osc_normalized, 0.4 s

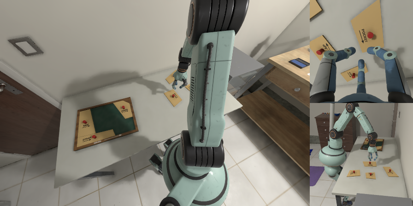R 297 -338 94, 1 0 -100, 89 46 1, 33, tips 0 -25 146, 21 12 147, -21 12 146. Base. Camera 25 161 680, 40 -38 -83, -69 -72 0

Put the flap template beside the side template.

[-0.238, -0.595, -0.030, -0.001, 0.003, -0.102, 0.53, 0.000, 0.000, 0.000, 0.000, 0.000, 0.000, 0.000, 0.000, 0.000, 0.000, 0.000, 0.000]
